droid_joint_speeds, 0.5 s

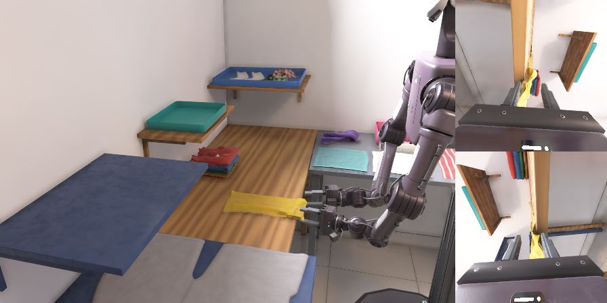R joints 15 17 -95 55 73 -3 -36, 468 -72 795, 98 21 -2, -2 0 -100, 42. L joints 16 15 -96 54 74 -4 -36, 468 62 796, 98 -20 -2, 2 0 100, 42. Torso joints 816. Base. Camera 335 1386 1624, 29 -88 -39, -95 -30 -3

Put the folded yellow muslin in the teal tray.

[0.02, 0.04, 0.00, 0.08, -0.01, -0.02, -0.04, 0.62, 0.01, 0.02, 0.00, 0.05, 0.00, -0.01, -0.03, 0.65, 0.000, 0.000, 0.000, 0.000]
